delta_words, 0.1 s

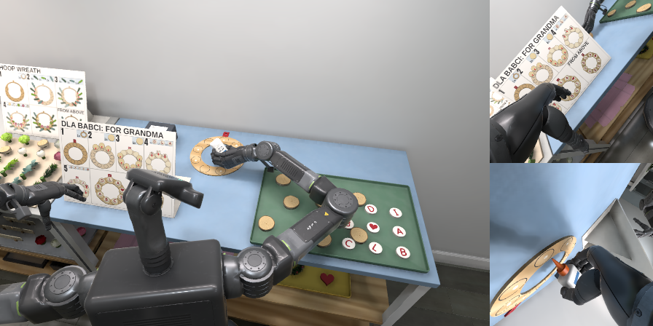R -96 821 874, -51 25 82, -74 35 -57, 38, tips 15 19 124, 21 72 125, 4 72 126, -12 72 122, -28 68 109. L -537 734 531, 3 100 3, -52 4 -86, 96, tips 15 12 123, 21 -106 124, 4 -106 125, -13 -107 122, -28 -104 102. Base. Camera 880, -1 71 70, 100 1 0

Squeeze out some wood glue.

R left 36 up 12 near 6 close 15t500512498i500493499m500497499r500498500l500500500 L right 0
